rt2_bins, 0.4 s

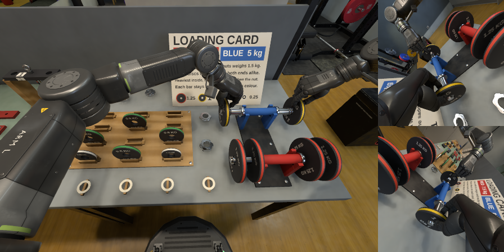R 518 -426 923, 15 1 -99, 0 100 1, 2, tips 15 35 124, 16 60 125, 7 45 63, -10 43 56, -22 42 51. L 518 -156 923, 15 0 -99, 2 100 1, 3, tips 15 -34 124, 16 -58 125, 7 -45 62, -10 -42 56, -22 -42 51. Base. Head -2 47. Camera 118 -7 1323, 61 -2 -79, -3 -100 0

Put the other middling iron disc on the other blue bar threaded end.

0 128 156 128 128 128 128 255 128 128 128 128 128 128 128 128 128 128 128 128 128 128 128 127 100 128 128 127 127 255 128 128 128 128 128 128 128 128 128 128 128 128 128 128 128 128 128 128 128 128
